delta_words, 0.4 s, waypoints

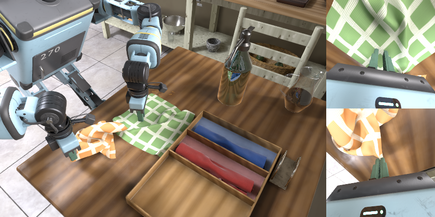R -290 646 435, -1 100 -1, 62 0 -79, 2. L -86 673 629, 1 100 0, -12 0 -99, 14. Base. Camera 1446, 0 71 71, 100 0 0

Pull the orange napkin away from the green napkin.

R left 13 up 5 near 17 tipaway 0 close 2 L down 4 tipaway 0 open 1
